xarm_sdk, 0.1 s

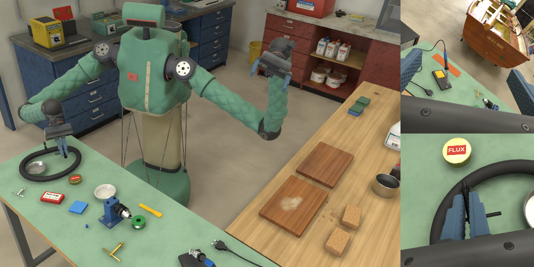R 735 -77 75, 46 51 -73, 77 -64 4, 7. L 589 733 535, 98 -2 -20, 4 -95 32, 110. Base. Camera 1714 839 1052, -79 -24 -57, -33 94 6
right.set_servo_cartesian([735.0, -76.9, 75.5, 177.2, -43.2, 52.1])
right.set_gripper_position(55)
left.set_servo_cartesian([588.6, 732.6, 535.3, 122.6, -67.9, 58.0])
left.set_gripper_position(850)
base.move(0.0, 0.0, 0.0)

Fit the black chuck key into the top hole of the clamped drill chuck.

right.set_servo_cartesian([754.1, -38.0, 111.8, 165.0, -40.9, 65.7])
right.set_gripper_position(0)
left.set_servo_cartesian([589.0, 733.4, 534.7, 122.5, -68.0, 58.1])
base.move(0.0, -0.1, 0.0)
